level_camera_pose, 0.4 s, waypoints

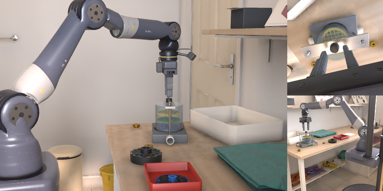R 92 223 1402, 1 100 0, 6 0 -100, 38. Camera 391, 0 16 99, 100 0 0
R523556600501600500506500400038

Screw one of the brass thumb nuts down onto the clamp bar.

R518547590501600500569500428050
